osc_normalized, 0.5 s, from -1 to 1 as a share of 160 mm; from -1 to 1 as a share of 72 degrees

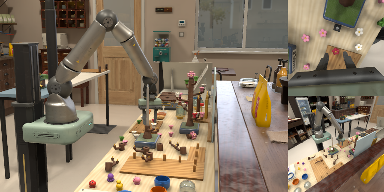R 436 186 64, 0 0 -100, -93 -38 0, 44. Camera 740 -1422 526, -20 96 -19, 98 20 0

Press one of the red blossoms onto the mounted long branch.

[0.002, 0.001, -0.225, 0.000, 0.000, 0.000, 0.20]
